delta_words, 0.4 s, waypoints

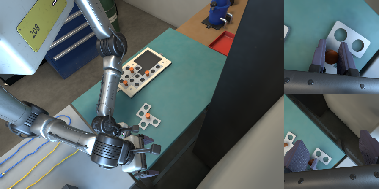R -53 611 154, 57 82 7, 12 0 -99, 94. L -144 786 263, 51 85 -16, -28 -1 -96, 23. Base. Camera 820, -10 83 54, 99 12 0

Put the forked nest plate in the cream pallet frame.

R right 0 L up 12 close 23 B500500500
